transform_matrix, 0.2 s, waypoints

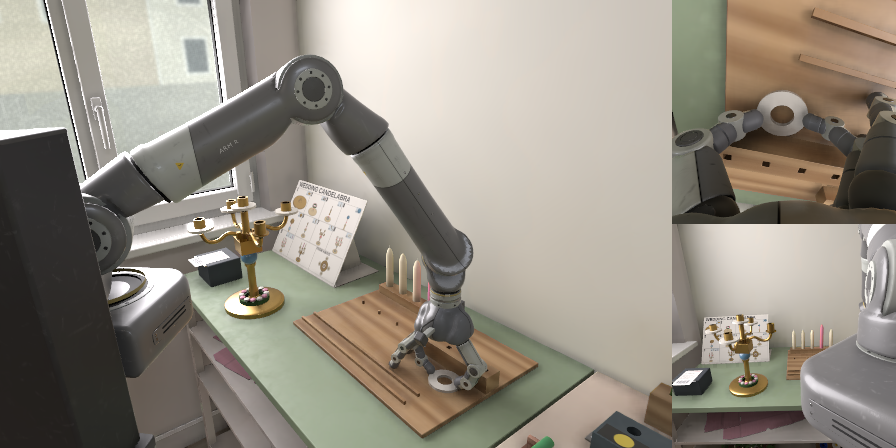R 317 -536 784, -1 -1 -100, 57 82 -2, 48, tips 0 -38 164, 30 107 170, 0 34 165, -30 113 166. Base. Camera -496 -482 1405, 93 18 -33, 18 -98 -5
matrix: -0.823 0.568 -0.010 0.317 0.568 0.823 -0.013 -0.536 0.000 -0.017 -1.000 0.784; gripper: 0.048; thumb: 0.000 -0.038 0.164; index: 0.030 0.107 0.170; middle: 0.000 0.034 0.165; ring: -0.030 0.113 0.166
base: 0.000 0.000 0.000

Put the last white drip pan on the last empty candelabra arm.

matrix: -0.823 0.568 -0.010 0.316 0.568 0.823 -0.015 -0.536 0.000 -0.018 -1.000 0.785; gripper: 0.033; thumb: 0.000 -0.022 0.157; index: 0.030 0.104 0.172; middle: 0.000 0.012 0.155; ring: -0.030 0.111 0.168
